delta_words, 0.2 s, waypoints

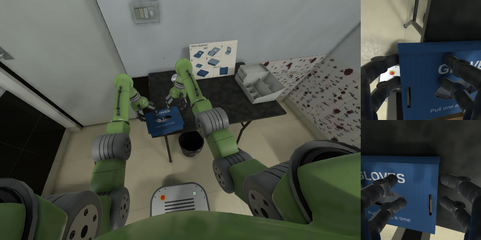R -34 591 494, -21 97 -15, 92 24 30, 57, tips 19 -39 147, 18 35 146, -18 36 147, -18 -31 146. L -194 617 445, 28 96 -4, 91 -25 34, 58, tips 18 39 146, 18 -35 146, -18 -35 147, -18 36 147. Base. Head -7 56. Camera 1408, 0 83 56, 100 0 0

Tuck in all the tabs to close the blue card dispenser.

R left 5 up 28 near 22 tipaway 4 ccw 2 tipleft 1 open 2t500500500i500503501m500502500r500494501 L down 3 near 1 tipaway 0 open 2t500499501i500498501m500498500r500497500 B500500500 E501500
